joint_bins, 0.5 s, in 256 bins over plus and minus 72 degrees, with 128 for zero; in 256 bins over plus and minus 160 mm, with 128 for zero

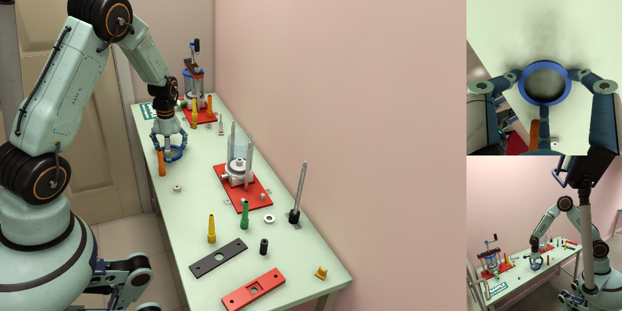R joints -40 24 114 -15 33 97, 323 290 16, 0 1 -100, 71 -71 0, 82, tips 0 -49 146, 44 25 147, -42 24 146. Torso joints 107. Base. Camera 158 -691 741, 31 73 -60, 93 -36 3

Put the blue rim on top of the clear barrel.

126 117 125 131 142 128 121 128 128 128 128 128 128 128 128 128 128 128 128 128
